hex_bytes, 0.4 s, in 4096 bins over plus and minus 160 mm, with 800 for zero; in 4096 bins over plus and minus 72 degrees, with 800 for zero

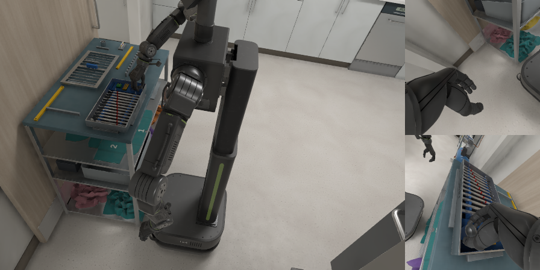R -226 921 1200, 6 100 5, -61 8 -79, 22, tips 12 21 104, 20 56 105, 5 56 105, -9 36 47, -18 35 43. L -84 1211 546, 25 97 -3, 96 -26 -13, 30, tips 13 -18 105, 18 -61 105, 3 -60 105, -10 -61 102, -23 -62 92. Base. Camera 1807, 8 72 69, 99 -11 0

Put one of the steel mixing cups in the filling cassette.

8007F981A7F0800800E427F373083A80B86481780086C828800800800800800800800800800800800800A12800800800800800800800800800800800800800800800800800800
